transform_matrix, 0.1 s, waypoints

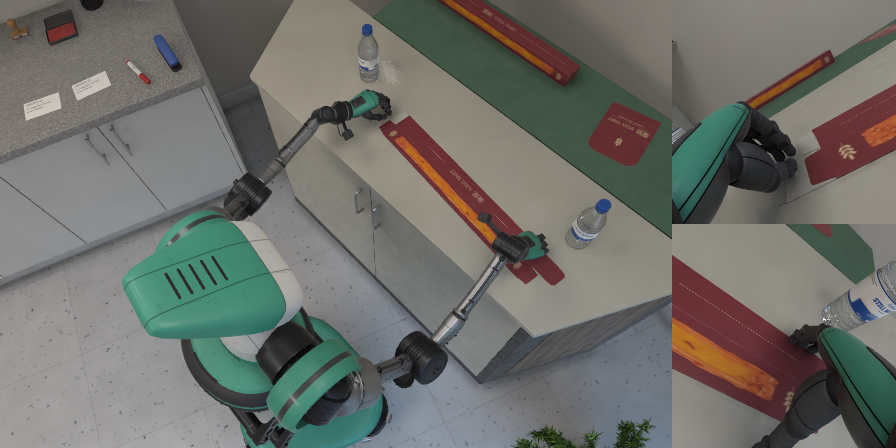R 656 -256 13, -9 2 -100, 99 -14 -9, 96, tips 15 -22 118, 21 115 119, 4 119 119, -13 117 116, -28 113 96. L 734 328 16, 51 -25 -82, -82 12 -55, 2, tips 16 -40 123, 21 -57 126, 4 -58 126, -12 -58 122, -28 -60 109. Base. Camera 21 -415 1413, 22 37 -90, 74 -67 -9
right matrix: 0.145 0.985 -0.090 0.656 0.989 -0.144 0.021 -0.256 0.007 -0.092 -0.996 0.013; gripper: 0.096; thumb: 0.015 -0.022 0.118; index: 0.021 0.115 0.119; middle: 0.004 0.119 0.119; ring: -0.013 0.117 0.116; little: -0.028 0.113 0.096
left matrix: -0.236 -0.825 0.514 0.734 -0.961 0.120 -0.249 0.328 0.144 -0.552 -0.821 0.016; gripper: 0.002; thumb: 0.016 -0.040 0.123; index: 0.021 -0.057 0.126; middle: 0.004 -0.058 0.126; ring: -0.012 -0.058 0.122; little: -0.028 -0.060 0.109
base: 0.000 0.000 0.000

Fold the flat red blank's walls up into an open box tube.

right matrix: 0.112 0.989 -0.095 0.631 0.994 -0.111 0.015 -0.252 0.005 -0.096 -0.995 0.011; thumb: 0.016 -0.022 0.118; middle: 0.004 0.115 0.120; little: -0.028 0.115 0.094
left matrix: -0.235 -0.828 0.510 0.735 -0.960 0.115 -0.255 0.327 0.152 -0.549 -0.822 0.012; gripper: 0.006; thumb: 0.015 -0.035 0.125; index: 0.021 -0.058 0.126; ring: -0.013 -0.058 0.122
base: 0.000 0.001 -0.001
